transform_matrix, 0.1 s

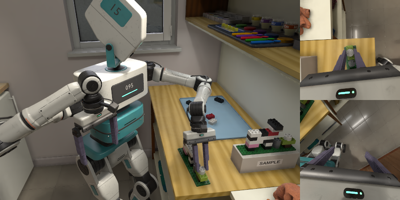R 277 -290 263, 0 0 -100, 0 -100 0, 128. L 515 42 72, 28 -21 -94, -62 -78 -1, 30. Base. Camera 822 -655 775, -58 68 -45, 77 64 -2
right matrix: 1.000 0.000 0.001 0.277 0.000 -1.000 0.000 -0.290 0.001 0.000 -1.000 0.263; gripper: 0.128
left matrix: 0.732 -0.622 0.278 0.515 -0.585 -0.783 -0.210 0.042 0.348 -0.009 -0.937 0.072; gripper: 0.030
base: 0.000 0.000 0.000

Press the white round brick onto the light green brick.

right matrix: 1.000 0.000 0.000 0.278 0.000 -1.000 0.000 -0.290 0.000 0.000 -1.000 0.262
left matrix: 0.735 -0.627 0.259 0.516 -0.592 -0.779 -0.208 0.042 0.332 -0.001 -0.943 0.055; gripper: 0.020
